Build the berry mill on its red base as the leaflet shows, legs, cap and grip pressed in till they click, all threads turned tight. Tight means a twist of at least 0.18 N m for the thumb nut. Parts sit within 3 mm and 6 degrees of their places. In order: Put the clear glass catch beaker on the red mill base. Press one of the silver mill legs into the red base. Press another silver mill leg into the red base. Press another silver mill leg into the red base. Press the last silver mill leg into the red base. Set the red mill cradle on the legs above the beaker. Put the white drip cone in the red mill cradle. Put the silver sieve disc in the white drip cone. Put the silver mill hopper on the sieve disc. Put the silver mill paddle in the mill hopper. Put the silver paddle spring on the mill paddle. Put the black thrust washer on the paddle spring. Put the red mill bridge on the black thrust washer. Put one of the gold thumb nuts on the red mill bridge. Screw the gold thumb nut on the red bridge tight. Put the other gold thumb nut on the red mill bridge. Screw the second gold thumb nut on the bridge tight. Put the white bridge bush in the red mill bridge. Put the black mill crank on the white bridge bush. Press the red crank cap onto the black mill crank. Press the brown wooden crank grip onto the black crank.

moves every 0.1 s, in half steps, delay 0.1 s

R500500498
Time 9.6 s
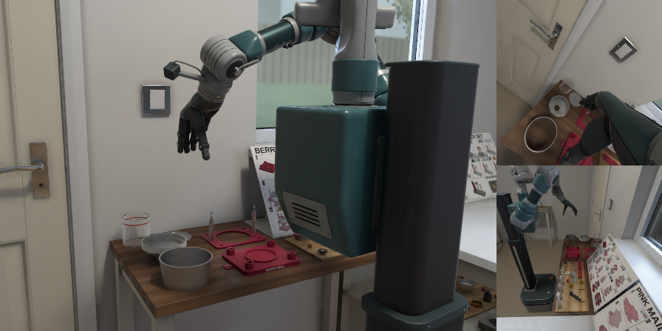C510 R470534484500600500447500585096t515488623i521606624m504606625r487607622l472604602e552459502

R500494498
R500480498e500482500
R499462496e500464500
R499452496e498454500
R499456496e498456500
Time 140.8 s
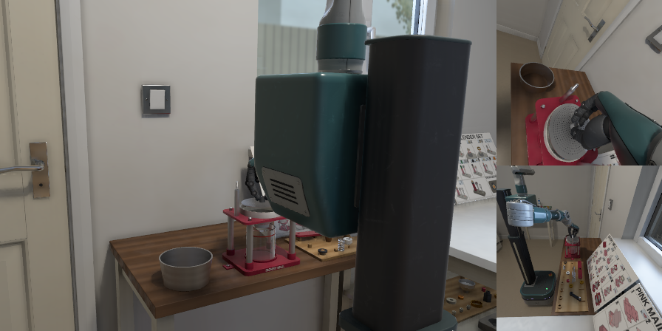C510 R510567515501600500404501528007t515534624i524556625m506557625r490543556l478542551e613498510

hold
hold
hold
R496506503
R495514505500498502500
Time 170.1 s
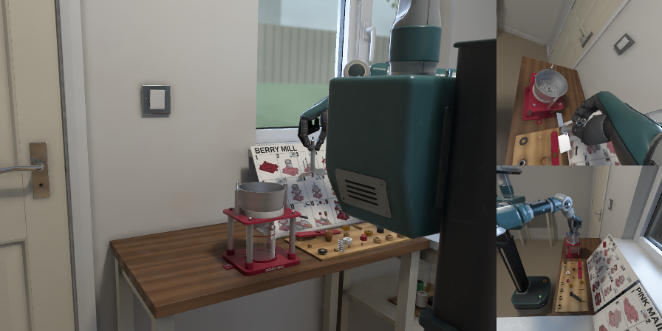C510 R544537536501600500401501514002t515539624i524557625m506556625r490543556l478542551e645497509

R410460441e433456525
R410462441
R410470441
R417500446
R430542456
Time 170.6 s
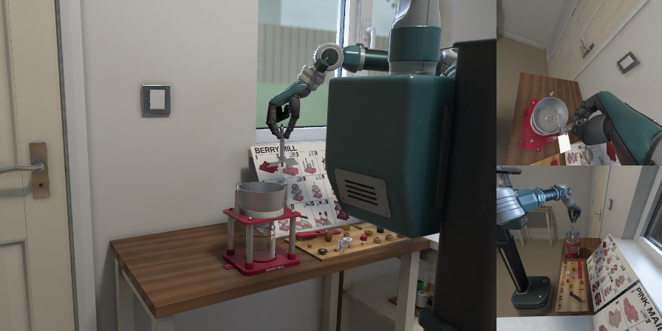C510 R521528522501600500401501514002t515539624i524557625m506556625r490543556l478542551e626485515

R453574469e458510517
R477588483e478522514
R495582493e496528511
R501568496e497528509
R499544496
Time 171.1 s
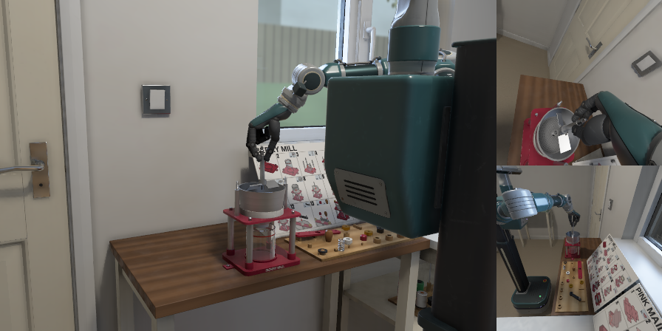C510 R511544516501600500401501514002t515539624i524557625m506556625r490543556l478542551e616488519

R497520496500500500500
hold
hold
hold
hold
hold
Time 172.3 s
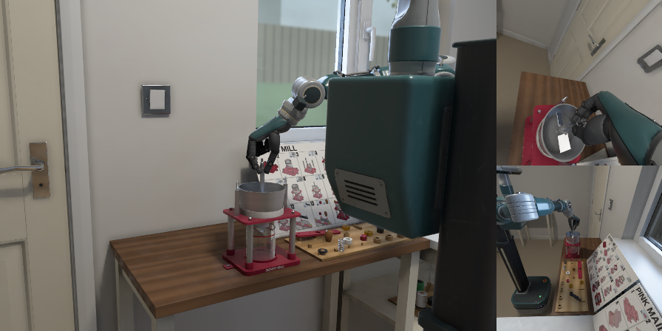C510 R511550516500600500401500514002t514539624i523556625m506556625r490543556l478542551e616490520

R502510498505512507500
R501508496503510506500
R499504496
R500502498
R498506498
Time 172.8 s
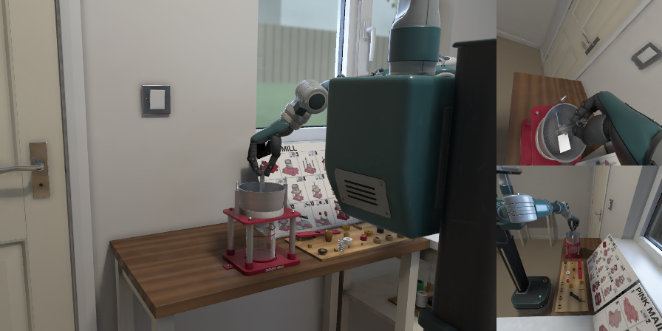C510 R511552516496600502402496521002t514539624i523556625m506556625r490543556l478542551e617491520

R499508496
R499508496
R499504496
hold
hold
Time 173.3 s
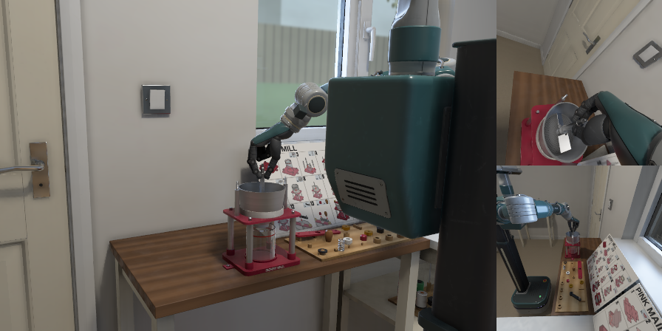C510 R511553516497600502402496521002t514539624i523556625m506556625r490543556l478542551e617492520

R499506496
R499512496t502510497
R500512498
R498508498
hold
hold
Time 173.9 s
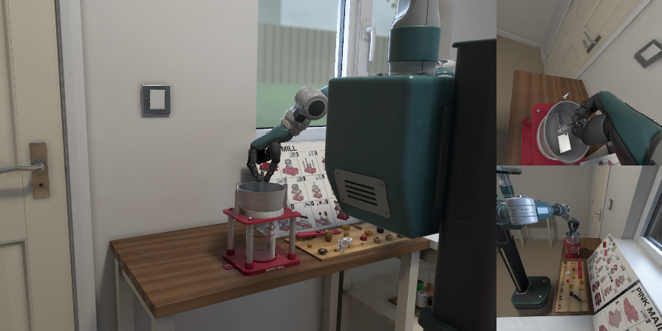C510 R511556516496600502402496521003t515539624i523556625m506556625r490543556l478542551e617493520

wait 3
R500502498
hold
hold
Rt501508497i499495498m500496498
Rt500503499i500498499m500499499
Rt500499500i500501500m500501500
Rt500499500i500501500m500501500
R499500496t500498500i500502500m500502500
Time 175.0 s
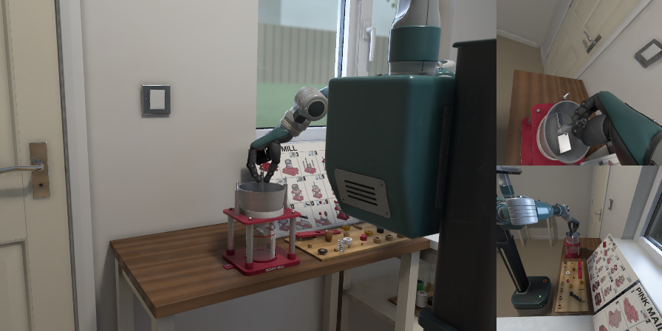C510 R511556516496600502402496521005t515538624i524557625m506557625r490543556l478542551e617493520

Rt500498500i500502500m500503500
Rt500493500i500506500m500506500r500499501l500499501
Rt500488500i500512500m500512500r500497503l500500503
Rt500490500i500510500m500509500r500498506l500499504
Ri500505501l501497504
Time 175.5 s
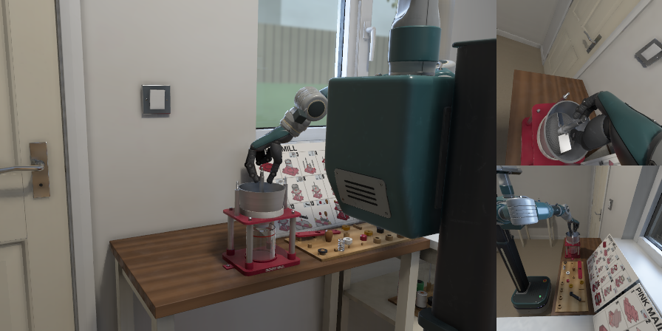C510 R511556516497600502402496521023t515529625i524566625m506566625r490541558l478541553e617493520

Rr500500503l501498505
Rr500500502
Rr500500502
Rr500500502l500500502
Rr500500502
Rr500500502
R500494498
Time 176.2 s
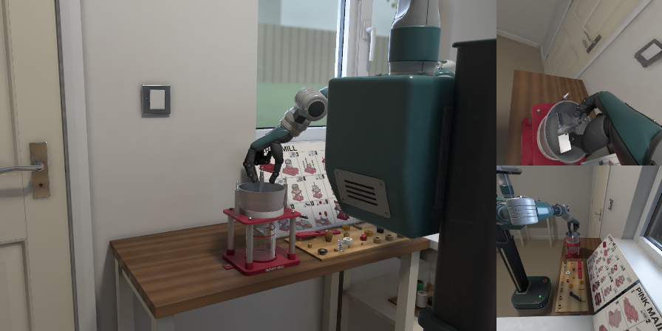C510 R511556516497600502402496521029t515525624i524569626m506569625r490540564l478539559e617493520

R502464498
R506430499e514468488
R525416502
R550432508502498500500
R575478514500496498500
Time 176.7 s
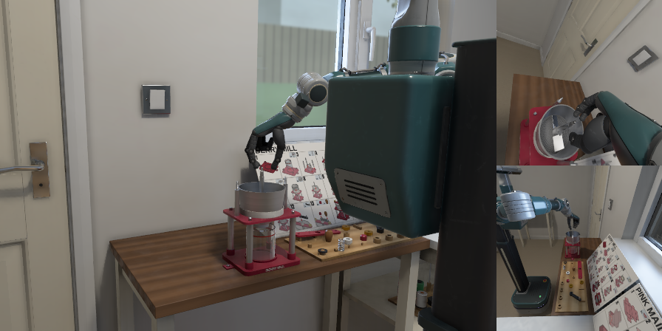C510 R513545517496600502402496521029t515525624i524569626m506569625r490540566l478539560e620488518

R590522520
R595552521497498496500e588548470
R592558520499498496500e585546464
R592556518e580542457
R592556518499498496500
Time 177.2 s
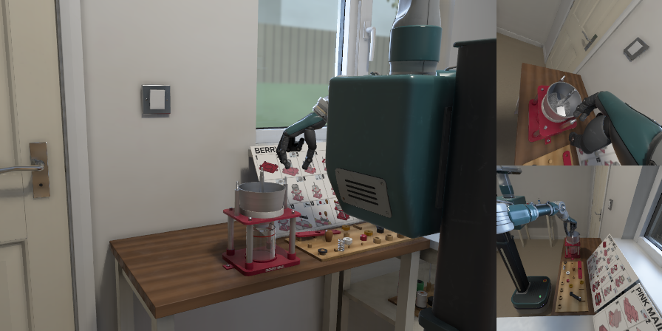C510 R534549522498600501402497518029t515525624i524569626m506569625r490540566l478539560e641496511

R592556520498496498500
R590560520498496498500
R584570519500498498500
R574578517499498496500
R556590511
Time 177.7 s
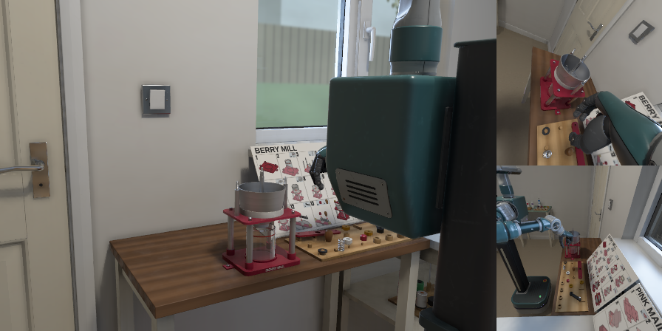C510 R558565527499600500401499516029t515525624i524569626m506569625r490540566l478539560e659507498

R540598508
R521602503
R508594501
R500578498e483506521
R497558496e486504516
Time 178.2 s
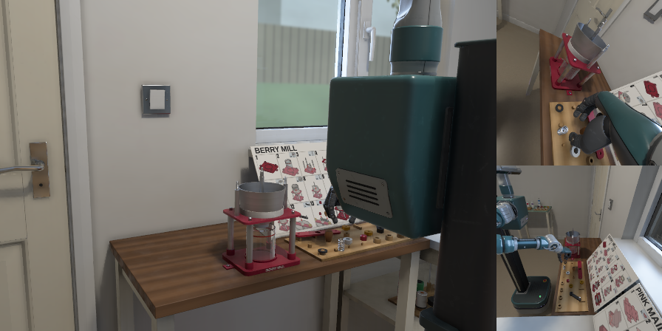C510 R567589529500600499401500515029t515525624i524569626m506569625r490540566l478539560e661513496

R497532496e490502512
R499512496
hold
hold
hold
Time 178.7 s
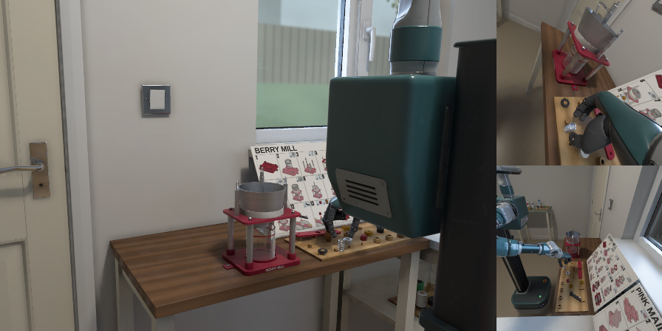C510 R567597529500600499401500515029t515525624i524569626m506569625r490540566l478539560e659513499

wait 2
R498512498
R498524498
R498528498
R499522496
R499512496
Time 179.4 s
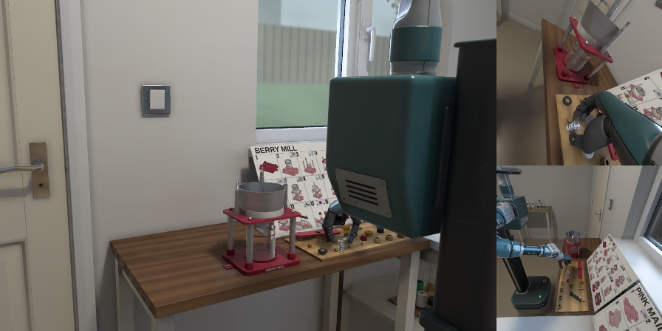C510 R567601530500600499401500515029t515525624i524569626m506569625r490540566l478539560e657514500

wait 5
R497498496
hold
hold
hold
Rt500506500i500494500m500496501
hold
Ri500493500m500495500
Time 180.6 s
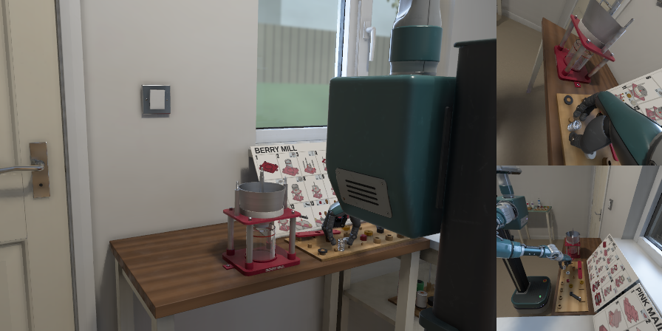C510 R567602529500600499401500515028t515526625i524568626m506568625r490540566l478539560e657514501

Rt500505500i500493500m500494500
Rt500505500i500493500m500494500
Ri500493500m500495500
Rt501500499i500498499m500494499
Rt501504499i499496499m500498499
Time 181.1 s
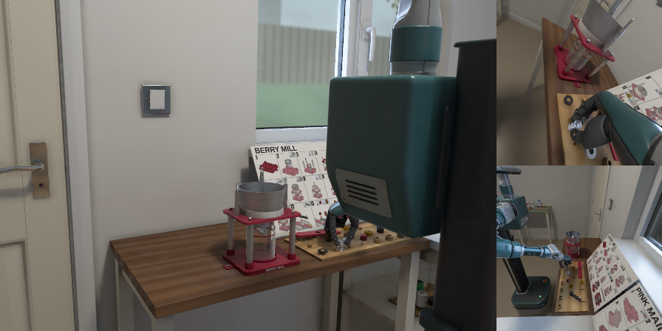C510 R567602529500600499401500515013t514532625i524559627m506560626r490540566l478539560e657514501

Rt501509498i499495498m500497499r500500499l501500499
Rt501513497i499494498m500498498r500500497l501500497
Rt501511497
Rr500500497
Ri498494498r500500497l500500497
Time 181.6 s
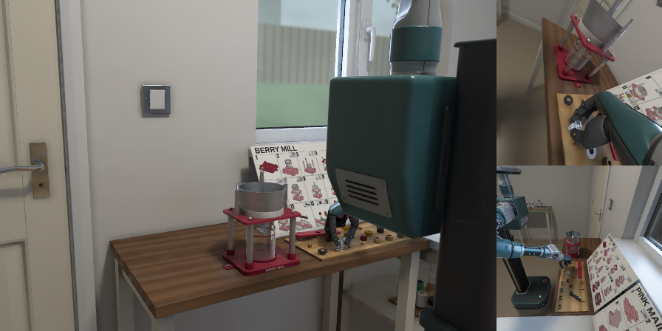C510 R567602529500600499401500515011t514533625i525558626m506559625r490540563l479539557e657514501

Rm500496499
Rr500500497
Rr500501497l501501498
R499484496l501501498
R499458496m500496498l500501498
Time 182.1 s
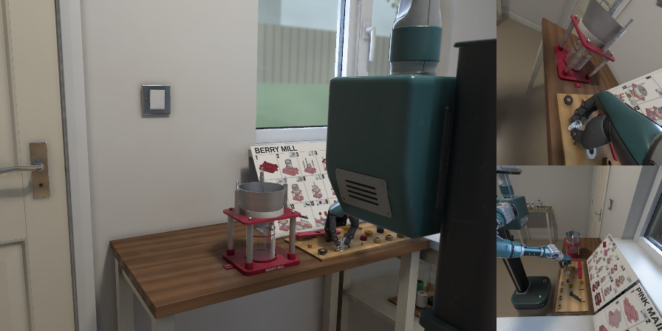C510 R567602529500600499401500515011t514533624i524558626m506559626r490540559l479540554e657514501

R500426498r499501498l500501498
R499404496
R497392496
R495388497r500501499l500501499
R485388494
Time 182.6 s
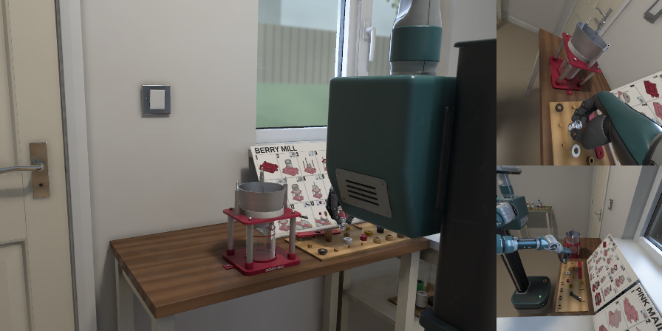C510 R567584529500600500401500515011t514533624i524558626m506559625r490541557l479541552e662512495

R470392491e493478505
R447404486e472468529
R428418481e460460541
R411434476
R405444475
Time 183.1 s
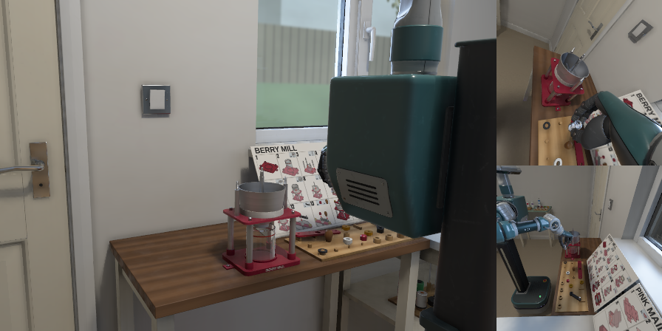C510 R557559527500600499401500515011t514533624i524558626m506559625r490542556l478542551e658506499

R399450474
R398454472
R396456472e412452544
R399454474e409450537
R401456473e410456531
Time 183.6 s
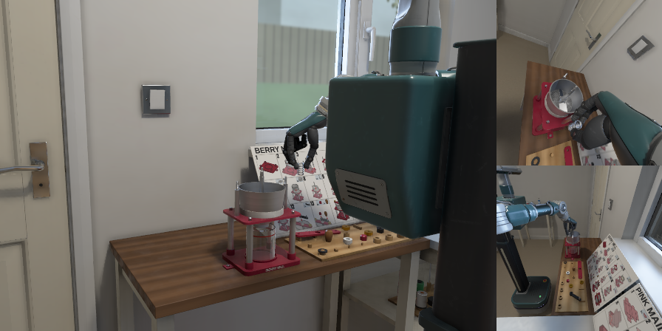C510 R533546521501600499401501515011t514533624i524558626m506559625r490542556l478542551e638494512

R409458474e414460522
R424472480
R445492484
R468506489
R487506494
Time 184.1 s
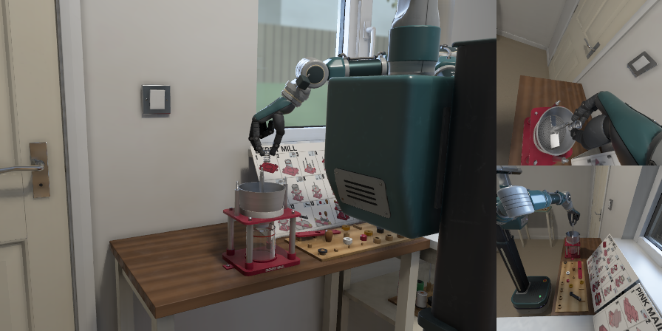C510 R512539517501600500401501516011t514533624i524558626m506559625r490542556l478542551e617485518

hold
hold
hold
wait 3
R499504496498498500500
R497510494496498499500
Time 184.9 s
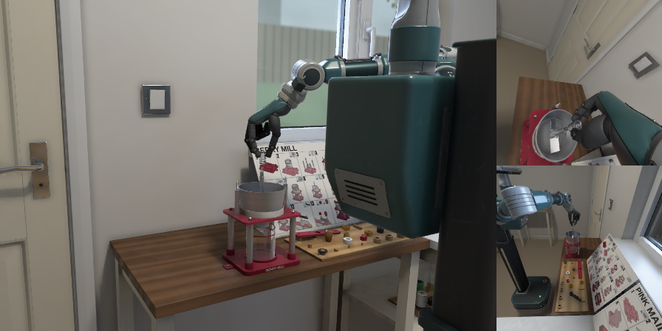C510 R510539516500600500401500516011t514533624i524558626m506559625r490542556l478542551e616485518

R497508496496500499500
R497504496t503510497r500501500
R499506496
R501514496
R500518498
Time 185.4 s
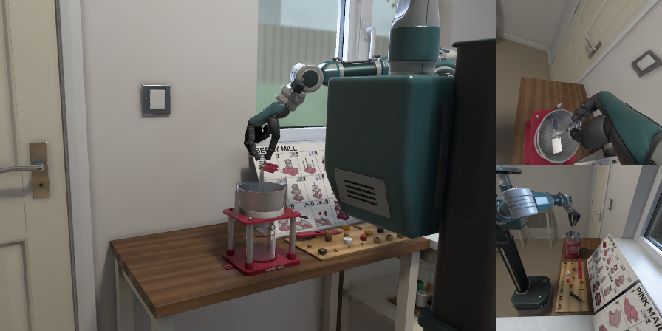C510 R510541516501600497401501515011t515533624i524558626m506559625r490543556l478542551e615486519

R500520498
R499520496
R499520496
R499518496
R499518496
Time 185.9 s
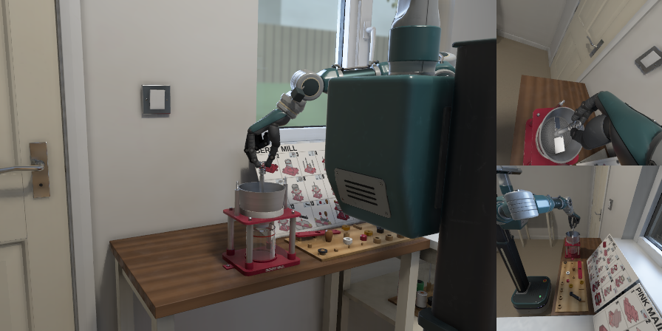C510 R510546516501600497401501515011t515533624i524558626m506559625r490543556l478542551e615488519

Rt501510497m500497499
hold
hold
R498512498
R498526498e498506502
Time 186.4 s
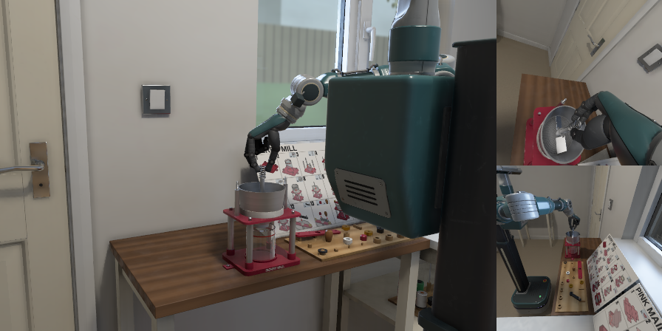C510 R510549516501600497401501515011t515533624i524558626m506559625r490543556l478542551e615489520

R500536498
R499534496
R499534496
R499534496
R500534498
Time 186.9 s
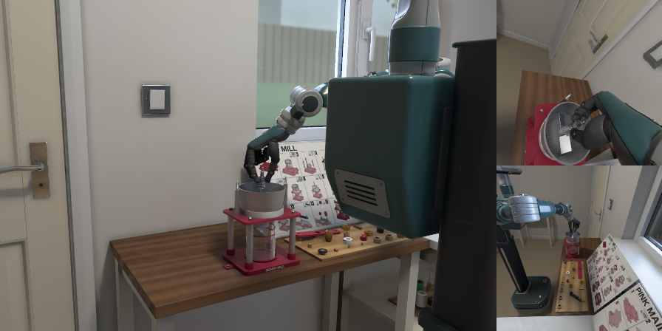C510 R510556516501600497401501515011t515533624i524558626m506559625r490543556l478542551e614492521

R500532498
R500522498
hold
R499502496
hold
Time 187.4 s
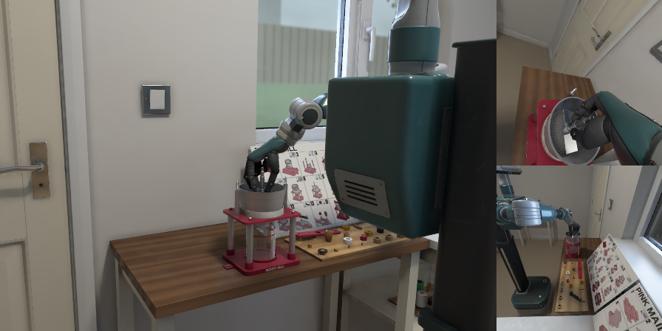C510 R510563516501600497401501515011t515533624i524558626m506559625r490543556l478542551e613495521

hold
hold
Rt500505499i499497499m500498499
Rt500499500i500499500m500499500
Ri500501500m500501500
Rt500499500i500502500m500502500
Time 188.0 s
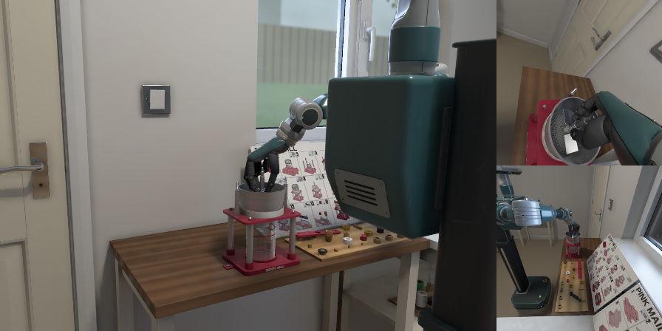C510 R510563516501600498401501515012t514532625i524558626m506559625r490543556l478542551e613495522

Rt500499500i500503500m500503500
Rt500498500i500503500m500503500
Rt500492500i500510499m500508500r500499502l500499503
Rt501489500i499512499m500511500r500498506
Rt501492500r500499505l501498506
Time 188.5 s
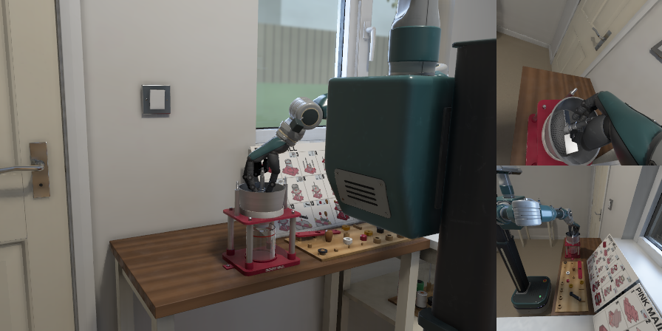C510 R510563516501600498401501515020t514528625i524563626m506564625r490543556l478542551e613495522

Rr500499503l500499503
Rr500500502l500500503
Rr500500502l500500502
Rr500500503
hold
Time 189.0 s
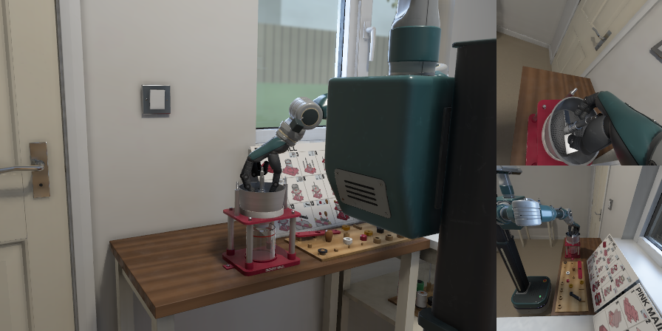C510 R510563516501600498401501515038t515520625i523573625m506573626r490541563l478540557e613495522

Rr500500502l500500501
hold
R500478498r500499501
R500442498r500499501l501499501e509474493
R502408498e516460487
R508392497e520454483
R531412501
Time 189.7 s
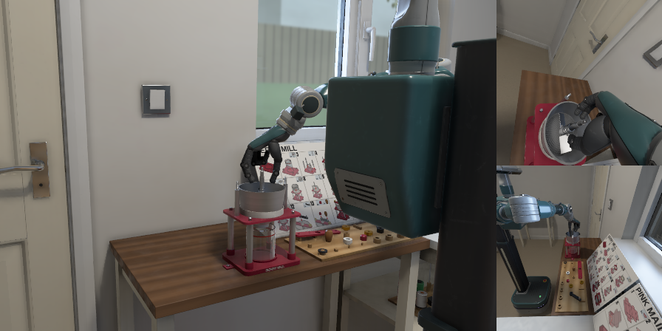C510 R510553516501600498401501515038t515520625i523573625m506573626r490540566l479539559e615491520

R564450508
R593498513502500500500
R601532514
R599554511e594548467
R595560511502500498500e593544459
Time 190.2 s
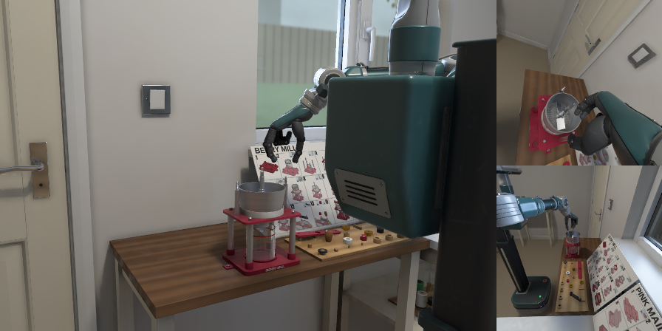C510 R527544519500600499401500515038t515520625i523573625m506573626r490540566l479539559e633492514

R589564510
R580572509502500500500
R566586508
R550600506
R529608502
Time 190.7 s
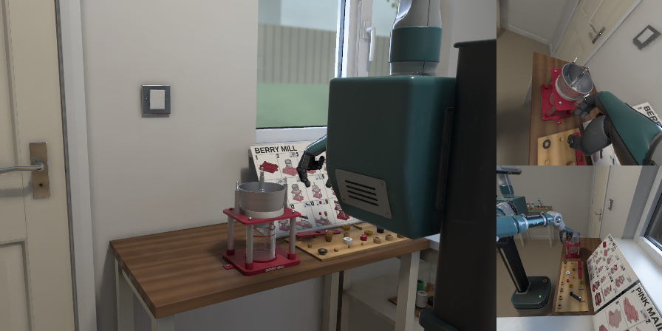C510 R548562522500600499401500515038t515520625i523573625m506573626r490540566l479539559e652504504

R514612500e497524505
R504610497
R500604498
R497590496
R497570496
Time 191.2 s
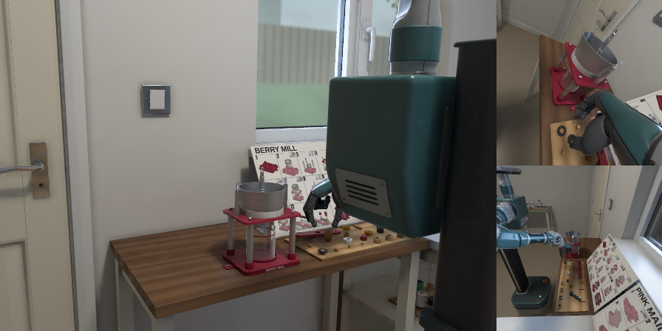C510 R553590522501600499401501515038t515520625i523573625m506573626r490540566l479539559e651511506

R499546496
R499522496
hold
hold
R500498498
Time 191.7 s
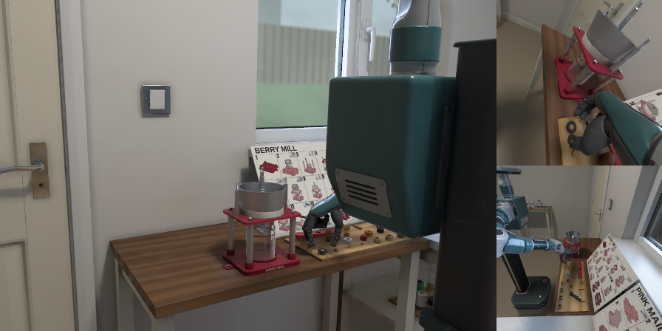C510 R553601522501600499401501515038t515520625i523573625m506573626r490540566l479539559e648514508

hold
hold
hold
R500512498
R500522498
R500528498
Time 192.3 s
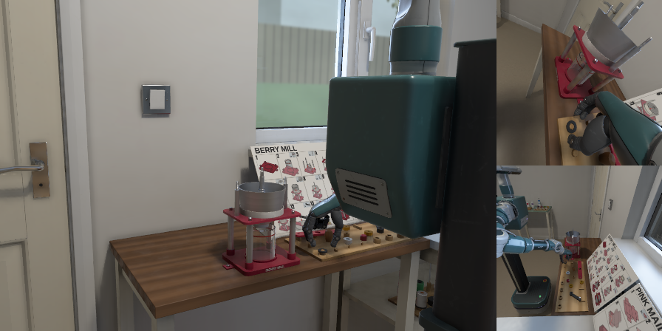C510 R553602522501600499401501515038t515520625i523573625m506573626r490540566l479539559e648515508

R497522496
R497514496502500500500
R499504496e496496503
hold
hold
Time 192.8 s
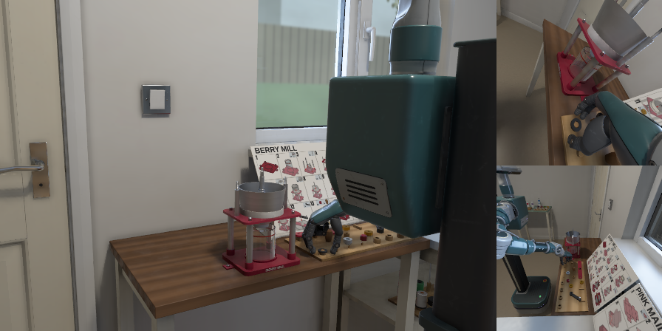C510 R553606523501600500401501515038t515520625i523573625m506573626r490540566l479539559e646516509

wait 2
Rt500504500i500497500m500497500
Rt500506500i500495500m500495500
Rm500494500
Rt500505500i500495500m500494500
Rt500505500i500495500m500494500
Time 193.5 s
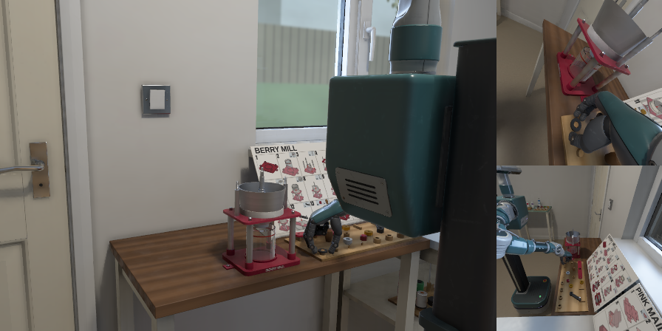C510 R553606523501600500401501515028t515526625i523569625m506568626r490540566l479539559e646516509

Rt500505500i500495500m500494500
Rt500505500i500495500m500494500
Rt500502499i500499500m500499499
Rt500507498i500498499m500498498r500500499l500500499
Rt500510497i499497499m500497498r500500497l500500497
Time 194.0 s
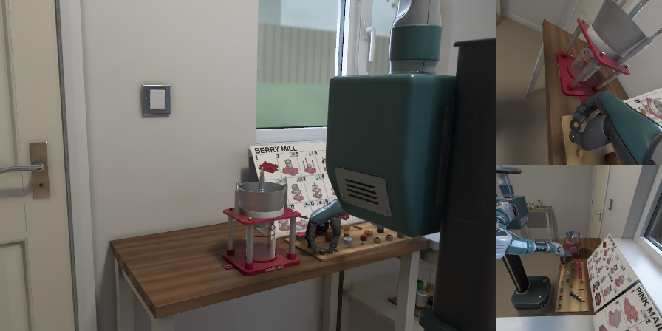C510 R553606523501600500401501515021t515528625i524564626m506563626r490540566l479539559e646516509

hold
Rt501509498i499495499m500495499r500500497
Rr500500497l501501498
Rl501501498
Rm500495498r500500497l501501498
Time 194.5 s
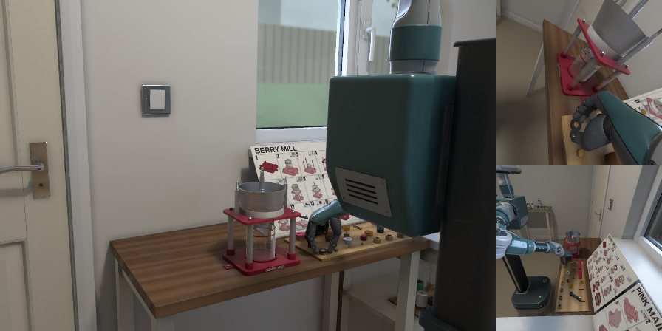C510 R553606523501600500401501515019t515530624i524564626m506563626r490540562l479540556e646516509

Rr500500497l500500498
R498496498
R500474498r500501497l500500498
R499446496
R499418496
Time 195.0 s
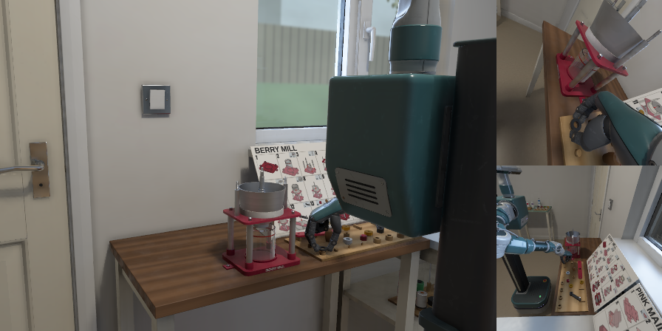C510 R553603523501600500401501515019t515530624i524564626m506563626r491540558l479540553e647515509

R499404496r499501499l500501499
R500394498
R497392496
R493392495r500502499l500501499e512472486
R487394494e503472493
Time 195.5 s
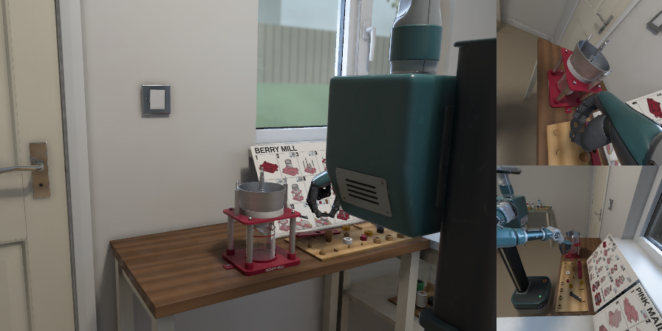C510 R553578522500600500401500515019t515530624i524564626m506563626r490541557l478541552e653509504

R473398494e487468506
R456406491e473464519
R435418488
R421430484
R410440484
